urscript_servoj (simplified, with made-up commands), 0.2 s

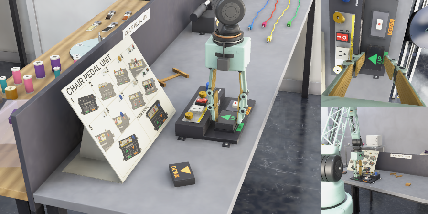R joints -25 36 119 0 25 -66, 629 275 58, 0 0 -100, -100 0 0, 66. Torso joints 97. Camera 274 1689 864, 33 -82 -47, -94 -35 -6
servoj([-0.4279, 0.6296, 2.0760, 0.0078, 0.4334, -1.1539])
rq_move(160)
set_torso([0.097])

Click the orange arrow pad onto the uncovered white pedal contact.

servoj([-0.4510, 0.6140, 2.0427, 0.0061, 0.4827, -1.1641])
